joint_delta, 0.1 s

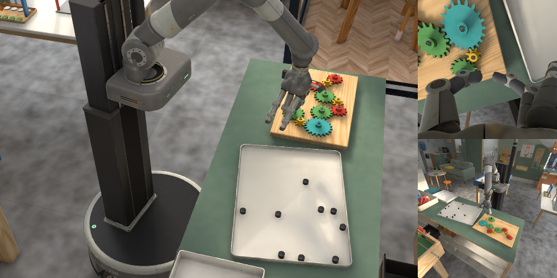R joints -12 39 20 104 -34 48 134, 535 246 103, -1 -3 -100, -21 -98 3, 19, tips 0 -22 158, 30 124 158, 0 20 160, -30 124 157. Torso joints 794. Base. Camera 950 -1252 1350, -34 66 -67, 89 46 0

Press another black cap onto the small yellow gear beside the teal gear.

R559489501517501493449499t500500500i500501499m500500500r500500500 B500500500
